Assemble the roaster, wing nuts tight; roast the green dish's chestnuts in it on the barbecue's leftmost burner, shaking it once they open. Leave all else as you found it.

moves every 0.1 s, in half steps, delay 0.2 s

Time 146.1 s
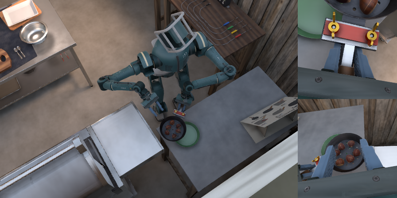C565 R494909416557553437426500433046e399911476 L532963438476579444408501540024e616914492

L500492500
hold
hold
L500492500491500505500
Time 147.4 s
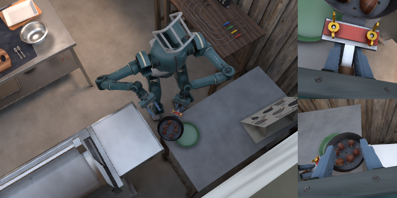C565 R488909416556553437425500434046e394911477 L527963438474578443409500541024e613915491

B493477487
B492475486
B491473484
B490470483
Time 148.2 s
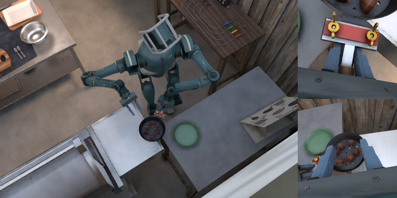C565 R455909418551553432420500441046e366911487 L495963436469578445413500549024e585915482

B488463479
B488462478
B488461478
B487461478
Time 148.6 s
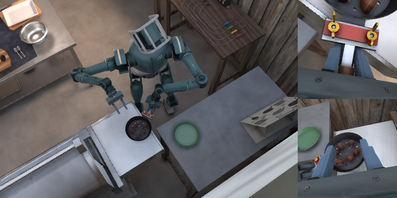C565 R431909421546553429416500446046e346911495 L472963437466578447416500554024e565915477

B487461477
B487461477
B487461478
B488462478
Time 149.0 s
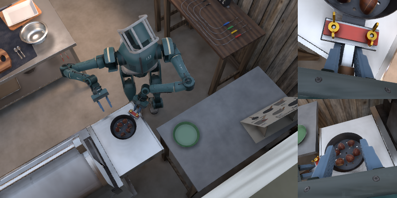C565 R404909426541553426413500451046e325911506 L447963439462578450420500560024e542915473

B488462479
B488463479
B488464480
B489466480
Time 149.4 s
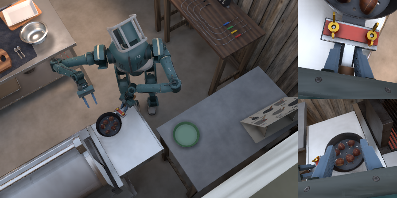C565 R379909433536553423410500457046e305911517 L422963443459578452424500565024e520915470

B490468481
B491470482
B491471484
B491473485
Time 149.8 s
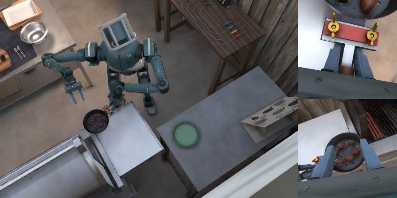C565 R356909440532553421407500463046e288911529 L400963448456578455428500569024e499915469

B492476486
B493479488
B494481490
B495484491
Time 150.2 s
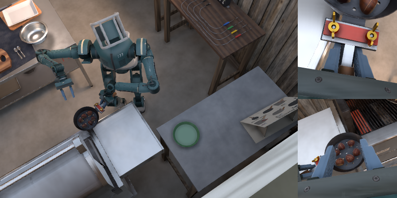C565 R339909447528553420405500467046e275911539 L383963452454578457431500573024e483915469

B496486492
B497489494
B498492496
B499496497
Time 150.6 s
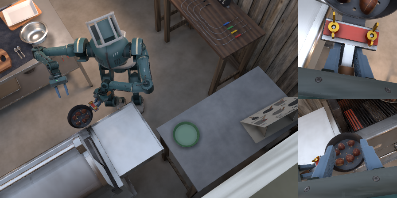C565 R329909452526553419405500470046e268911545 L373963456453578458433500575024e473915469

hold
B500498501
B501495503
B502492505
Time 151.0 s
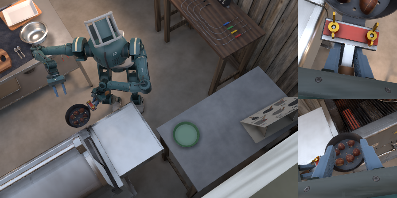C565 R326909453525553419404500471046e265911547 L370963456453578459434500575024e470915469

B503490507
B504487509
B504483511
B505480513
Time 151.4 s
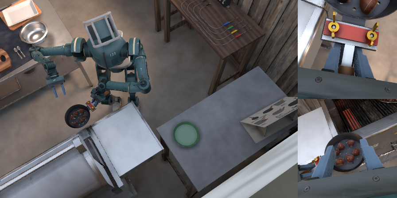C565 R324909451526553419405500470046e263911545 L368963455453578458433500574024e469915470

B506478514
B507477516
B507474518
B508472519
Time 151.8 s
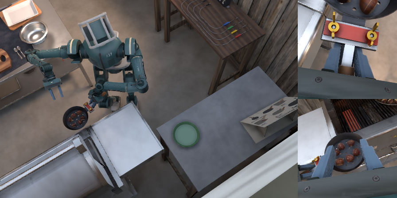C565 R320909447529553420406500466046e255911538 L364963453455578456430500572024e464915471

B508470520
B509468521
B509466523
B510464524
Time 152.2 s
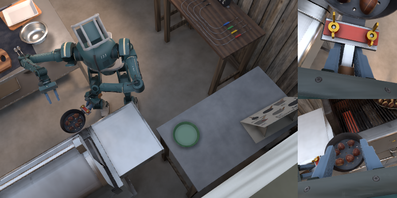C565 R315909440533553422408500461046e244911527 L358963448457578454426500567024e457915472

B510463525
B511463525
B511462525
B511461526
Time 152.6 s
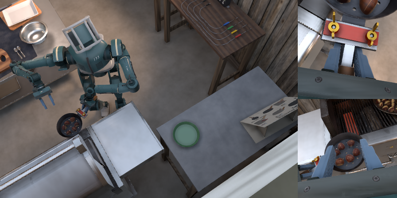C565 R308909430539553425411500454046e232911512 L351963442461578451422500562024e447915472

B511461527
B511461527
B511461526
B511461526
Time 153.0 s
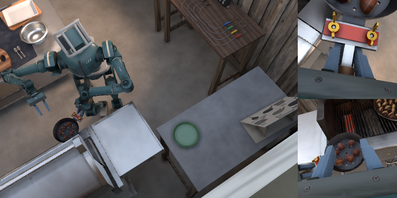C565 R302909419545553428415500447046e219911495 L343963434465578448417500556024e437915472

B511462525
B511462525
B511463525
B510465524
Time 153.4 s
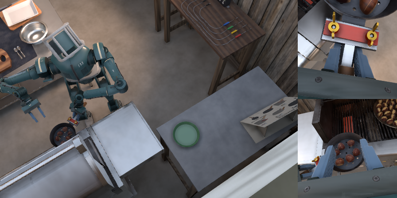C565 R296909408550553432419500441046e208911476 L337963426469578445413500549024e427915471

B509467522
B509468521
B509470521
B508471519
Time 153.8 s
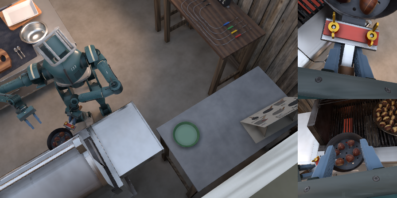C565 R292909397555553436424500435046e199911459 L331963418473578443409500542024e418915470

B507474518
B506476516
B506479514
B505481512
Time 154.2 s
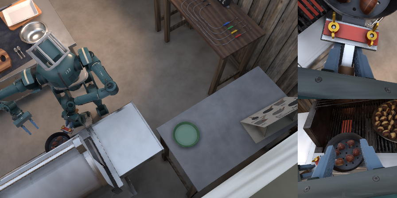C565 R289909388559553439428500431046e193911444 L327963411477578442407500537024e411915468

B504484511
B504487509
B503490507
B502492505
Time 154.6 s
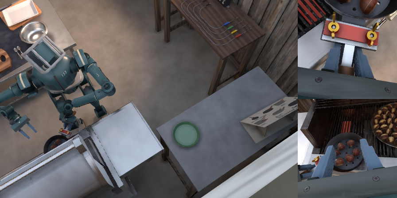C565 R287909381561553441431500428046e189911434 L324963406479578441406500533024e406915467

B501495503
hold
hold
L503496503491498502500
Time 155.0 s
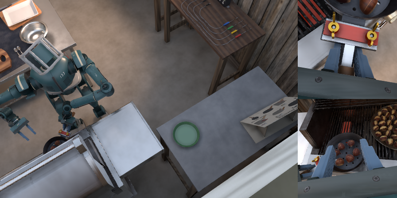C565 R287909379562553442432500427046e187911430 L323963404480578441405500532024e404915466

L503502503490486503500
L502508499493472504500
L505510488493466504500
L511508473493468504500e468508480
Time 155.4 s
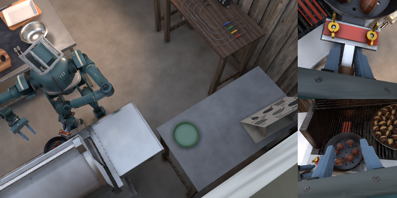C565 R287909379562553442432500427046e188911430 L324964405483577439404500527024e403916465

L518506456491468502500
L522502442491468502500
L524502438490466501500
L524500435490466501500
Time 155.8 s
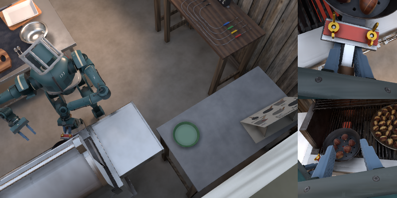C565 R287909379562553442432500427046e187911430 L326967399499578438400499501024e397918461

L523500437489466499500
L522500442489470499500e454498476
L515496464489482499500e467496483
hold
